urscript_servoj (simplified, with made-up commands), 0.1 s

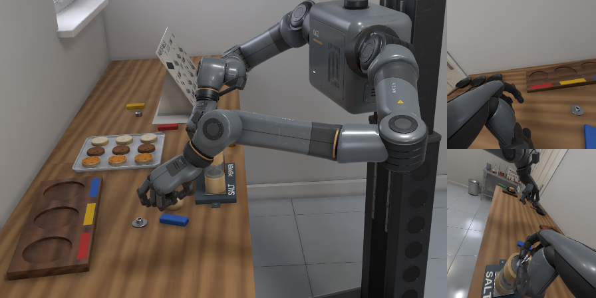R joints 39 48 -52 129 50 -65 37, 460 16 980, -13 13 -98, 70 71 1, 7, tips 18 29 106, 25 60 109, 6 45 64, -14 43 57. L joints 26 69 -30 111 55 -56 62, 624 277 1001, 5 -35 -93, -98 -21 3, 34, tips 17 -13 112, 27 -83 119, 6 -43 75, -13 -40 66. Torso joints 694. Base. Camera 751 1387 1610, -21 -89 -41, -97 25 -6
right: servoj([0.6883, 0.8400, -0.9120, 2.2553, 0.8720, -1.1382, 0.6399])
right: rq_move(237)
right: set_thumb([0.018, 0.029, 0.106])
right: set_index([0.025, 0.060, 0.109])
right: set_middle([0.006, 0.045, 0.064])
right: set_ring([-0.014, 0.043, 0.057])
left: servoj([0.4583, 1.2033, -0.5187, 1.9343, 0.9532, -0.9845, 1.0797])
left: rq_move(164)
left: set_thumb([0.017, -0.013, 0.112])
left: set_index([0.027, -0.083, 0.119])
left: set_middle([0.006, -0.043, 0.075])
left: set_ring([-0.013, -0.040, 0.066])
set_torso([0.694])
set_base([0.000, 0.000, 0.0000])

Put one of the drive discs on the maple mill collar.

right: servoj([0.6953, 0.8424, -0.9045, 2.2573, 0.8853, -1.1442, 0.6398])
right: rq_move(213)
right: set_thumb([0.017, 0.024, 0.108])
right: set_index([0.026, 0.068, 0.109])
right: set_middle([0.006, 0.044, 0.069])
right: set_ring([-0.014, 0.042, 0.062])
left: servoj([0.5661, 1.0746, -0.6411, 1.8339, 0.9248, -0.9727, 0.9393])
left: rq_move(200)
left: set_thumb([0.017, -0.024, 0.108])
left: set_index([0.026, -0.073, 0.109])
left: set_ring([-0.013, -0.040, 0.067])
set_base([0.000, 0.000, -0.0001])
